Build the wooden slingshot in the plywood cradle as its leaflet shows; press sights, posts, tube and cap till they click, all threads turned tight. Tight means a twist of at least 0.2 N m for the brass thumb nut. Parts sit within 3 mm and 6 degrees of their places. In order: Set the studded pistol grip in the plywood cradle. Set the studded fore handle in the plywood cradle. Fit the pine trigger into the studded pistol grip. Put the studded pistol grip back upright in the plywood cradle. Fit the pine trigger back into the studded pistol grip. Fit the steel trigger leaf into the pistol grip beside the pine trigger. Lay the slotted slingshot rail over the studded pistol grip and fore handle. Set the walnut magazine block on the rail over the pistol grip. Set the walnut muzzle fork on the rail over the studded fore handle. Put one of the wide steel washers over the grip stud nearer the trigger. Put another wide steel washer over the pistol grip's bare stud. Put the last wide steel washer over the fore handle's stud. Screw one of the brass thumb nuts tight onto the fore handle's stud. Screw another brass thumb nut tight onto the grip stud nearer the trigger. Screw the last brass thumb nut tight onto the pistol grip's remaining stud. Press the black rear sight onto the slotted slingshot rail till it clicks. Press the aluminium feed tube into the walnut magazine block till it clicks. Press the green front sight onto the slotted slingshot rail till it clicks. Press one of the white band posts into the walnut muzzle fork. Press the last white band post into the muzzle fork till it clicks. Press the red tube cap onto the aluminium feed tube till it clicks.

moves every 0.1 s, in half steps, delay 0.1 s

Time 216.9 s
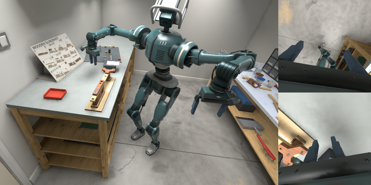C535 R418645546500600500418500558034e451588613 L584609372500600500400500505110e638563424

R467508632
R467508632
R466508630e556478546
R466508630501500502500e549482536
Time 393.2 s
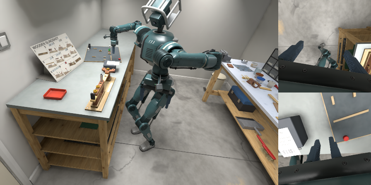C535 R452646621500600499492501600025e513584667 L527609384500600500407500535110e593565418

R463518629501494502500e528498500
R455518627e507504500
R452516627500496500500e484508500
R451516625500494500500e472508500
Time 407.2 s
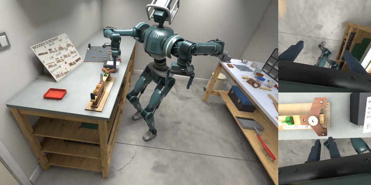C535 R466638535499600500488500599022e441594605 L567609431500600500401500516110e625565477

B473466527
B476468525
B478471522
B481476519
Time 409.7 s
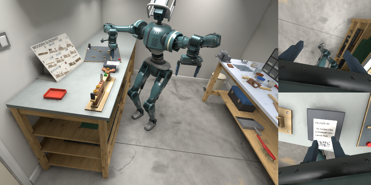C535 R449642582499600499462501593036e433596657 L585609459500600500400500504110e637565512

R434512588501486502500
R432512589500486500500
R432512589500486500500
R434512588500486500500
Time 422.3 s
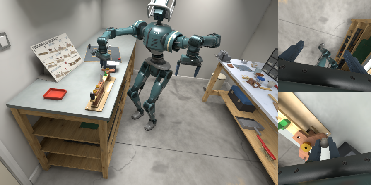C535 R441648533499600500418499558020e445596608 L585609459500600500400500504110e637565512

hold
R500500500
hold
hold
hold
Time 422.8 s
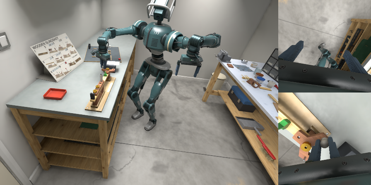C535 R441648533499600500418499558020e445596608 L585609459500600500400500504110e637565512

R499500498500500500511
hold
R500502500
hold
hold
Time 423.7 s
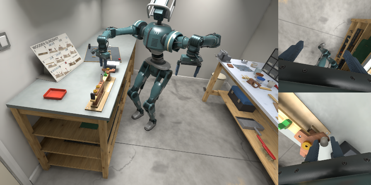C535 R441644533499600501418499558031e445594608 L585609459500600500400500504110e637565512

R489462551
R483488578
R477508598500498500500
R476516608
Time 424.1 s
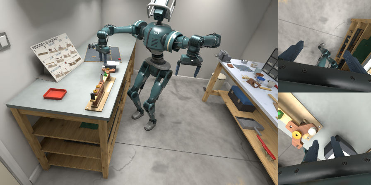C535 R437640548499600500418499557035e438593623 L585609459500600500400500504110e637565512

R475516610
R477518609502498499500
R477518609
R475518610
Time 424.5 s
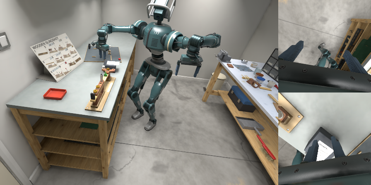C535 R432643571499600500417499556035e433596646 L585609459500600500400500504110e637565512

R476516608499498498500
R477516602
R482512583
R487510557
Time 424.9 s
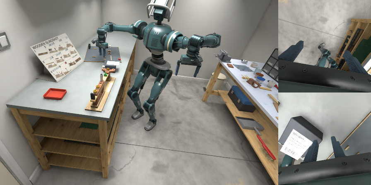C535 R427646592500600499417500556035e435597667 L585609459500600500400500504110e637565512

R492504530
R497502511
hold
hold
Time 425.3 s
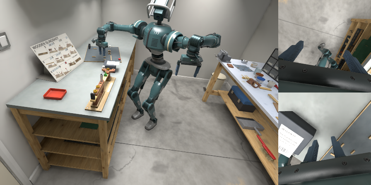C535 R427647596500600500417500556035e436597671 L585609459500600500400500504110e637565512

hold
B500502497
B499507489
R500500500 B499515478
B499522468
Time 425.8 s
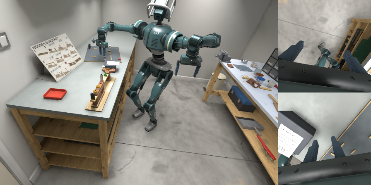C535 R427647598500600500418500557035e439597673 L583609457500600500400500506110e636565507

B499528460
B499531454
B499534450
B499534449
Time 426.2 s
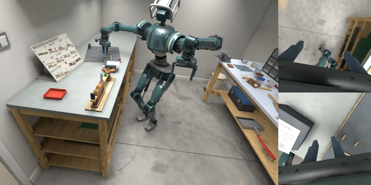C535 R434647605500600500426500567035e457597679 L571609447500600500402500518110e630565489

B499533451
B499530456
B499525462
B499519471
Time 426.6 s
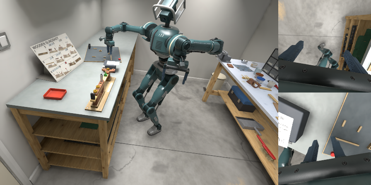C535 R443647613500600500436500577035e475597682 L557609437500600500405500532110e621565471

B499512481
hold
hold
hold
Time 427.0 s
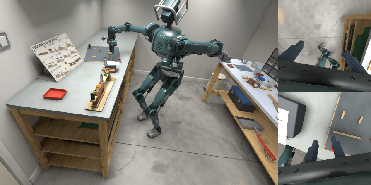C535 R447647615500600500439500580035e479597683 L552609434500600500407500536110e618565467

hold
hold
R498502515
R494506536
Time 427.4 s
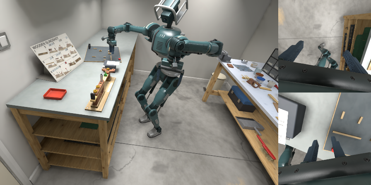C535 R446647615500600500439500579035e479597684 L552609434500600500407500536110e618565467

R490510564
R486512585
R482514602500498500500
R481516609
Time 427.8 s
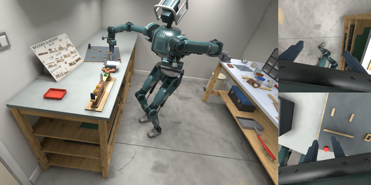C535 R444649630500600500439500579035e488596694 L552609434500600500407500536110e618565467

R481518612
R480518610
R480516610
R481516612501498502500
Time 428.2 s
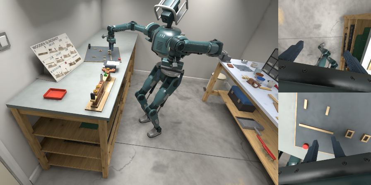C535 R440653654501600500439501579035e498594703 L552609434500600500407500536110e618565467

R481516612
R481516612
R480516610
R481518609
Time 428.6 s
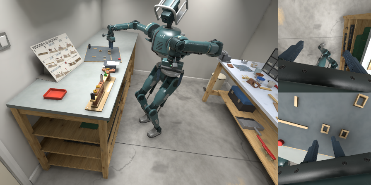C535 R435656677500600500438500578035e505593707 L552609434500600500407500536110e618565467

R480518610500498500500
R481518612
R481516612
R481516609501498502500
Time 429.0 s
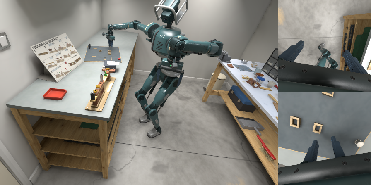C535 R431660701501600500437501578035e505593707 L552609434500600500407500536110e618565467

R480516603
R482516595
R487512571
R491508547
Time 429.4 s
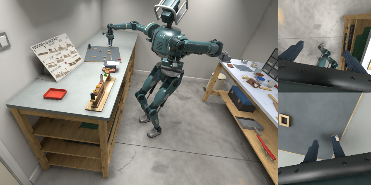C535 R428663723501600500437501577035e498596703 L552609434500600500407500536110e618565467

R494502522
R497500507
hold
hold
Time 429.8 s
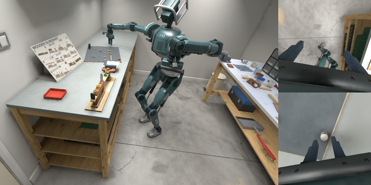C535 R427664727500600500436500577035e496597701 L552609434500600500407500536110e618565467

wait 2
R499508498
R495518496
R495526496
R497530495
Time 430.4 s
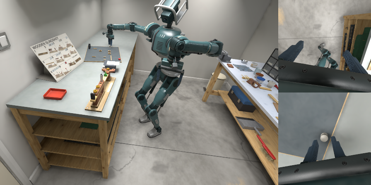C535 R426666726500600500437500577035e495599700 L552609434500600500407500536110e618565467

R499526498
R500522500
hold
R499504498
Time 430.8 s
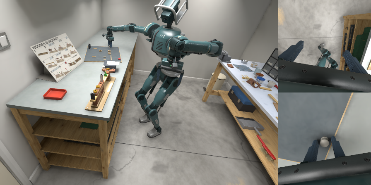C535 R426671726500600500437500577035e494600699 L552609434500600500407500536110e618565467

hold
R500500500500500500475
hold
hold
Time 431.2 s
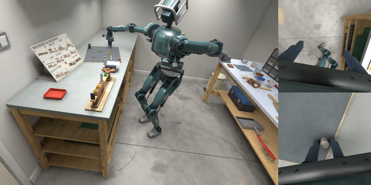C535 R426671726500600500437500577022e494600699 L552609434500600500407500536110e618565467

hold
hold
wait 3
R500484500
R501468495
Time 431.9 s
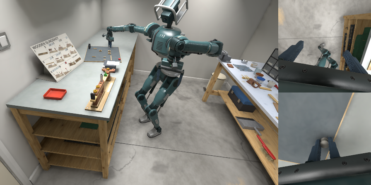C535 R426671726500600500436500577020e494600699 L552609434500600500407500536110e618565467

R506460478501498502500
R510462454
R514472426500498500500
R517480404499496498500
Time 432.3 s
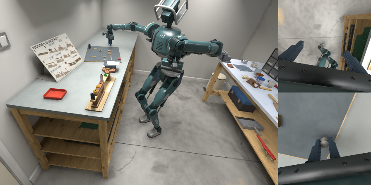C535 R427663719499600501436499577020e501595705 L552609434500600500407500536110e618565467

R521484392
R522482389497496499500
R522482389497496499500
R521484387499494498500
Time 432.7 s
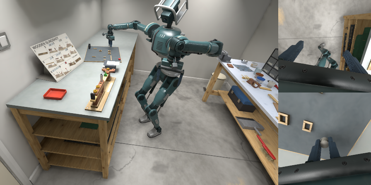C535 R432660697499600500434499575020e506593707 L552609434500600500407500536110e618565467

R520484390
R520484390500496500500
R520484390500496500500
R520484390499494498500
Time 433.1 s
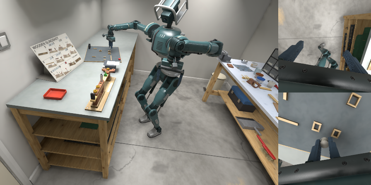C535 R436656673500600501431499573020e503594706 L552609434500600500407500536110e618565467

R520482390
R520484390500496500500
R520484390500496500500e454508467
R520484390499496498500
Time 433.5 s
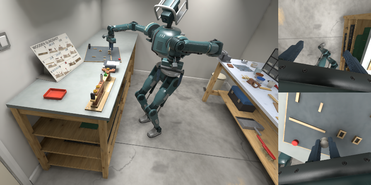C535 R441653650500600501429499570020e495597700 L552609434500600500407500536110e618565467

R519482391497496499500
R521484392500494500500
R521484392500494500500
R520484390
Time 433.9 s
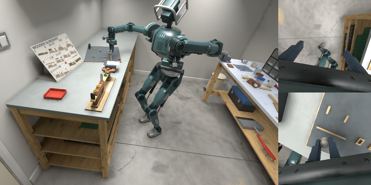C535 R445649627500600501427500568020e483599688 L552609434500600500407500536110e618565467

R520484390500496500500
R520484390500496500500
R520486390499496498500
R520486390497496499500
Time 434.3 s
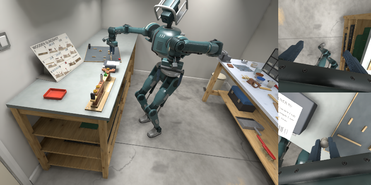C535 R449646603500600500425500566020e473601671 L552609434500600500407500536110e618565467

R520488390500496500500
R520486390500496500500
R520486390500494500500
R520488390
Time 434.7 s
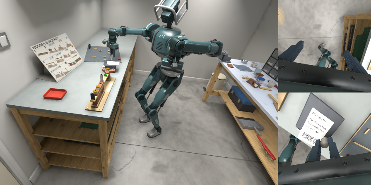C535 R454643579500600500423500563020e467601649 L552609434500600500407500536110e618565467

R520488390498496501500
R520488390498496501500
R520488390498496501500
R521490392498496501500
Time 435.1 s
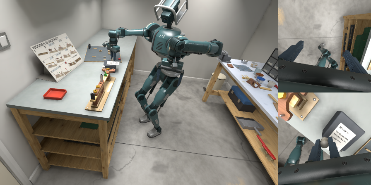C535 R458640556500600500421500561020e467599626 L552609434500600500407500536110e618565467

R519498400498496501500
R515506416500496500500
R511516440
R507520461498498501500
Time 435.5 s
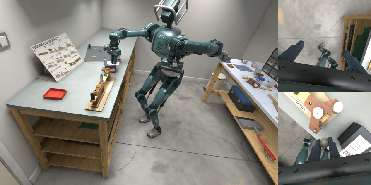C535 R462640536500600501419500559020e472597609 L552609434500600500407500536110e618565467

R502514480
hold
hold
hold
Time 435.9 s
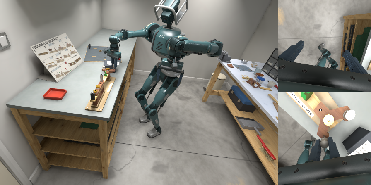C535 R463643533499600500419500558020e473598607 L552609434500600500407500536110e618565467

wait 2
R499502498
R499504494
R497506490
R497508490
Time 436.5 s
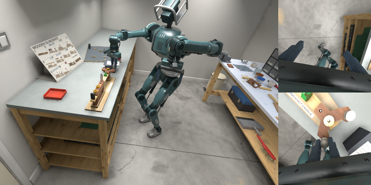C535 R462643532500600500419500558020e473598606 L552609434500600500407500536110e618565467

R499508494
R499510498
R500510500
R500510500
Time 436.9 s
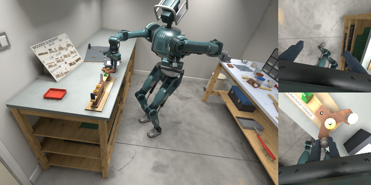C535 R462646531500600500419500558020e474599605 L552609434500600500407500536110e618565467

R500508500
R500510500
R500510500
R500510500
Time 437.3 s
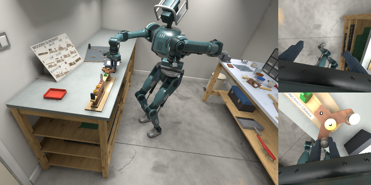C535 R462648531499600500419500558020e474600605 L552609434500600500407500536110e618565467

R500506500
R500500500
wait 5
R500502500
R500506500
R500508500
R498512501
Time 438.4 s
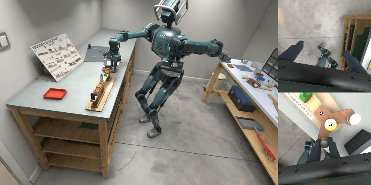C535 R462648531499600500419500558020e474600605 L552609434500600500407500536110e618565467

R498516501
R498518501
R498520501
R498524501
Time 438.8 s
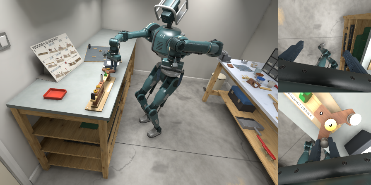C535 R462648531499600499419499558020e474600605 L552609434500600500407500536110e618565467

R498526501
R497530502
R496534500
R496536500
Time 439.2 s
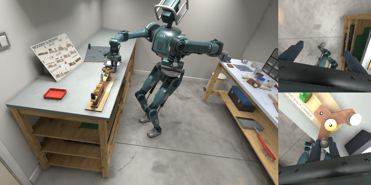C535 R463648531498600499418499558020e474600605 L552609435500600500407500536110e618565467

R497502499500500500500
R496502500502500499500
hold
hold
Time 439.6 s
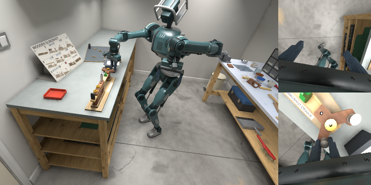C535 R462648531499600500418500558020e474600605 L552609434500600500407500536110e618565467

hold
hold
R500500500500500500500
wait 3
R500500500500500500511
hold
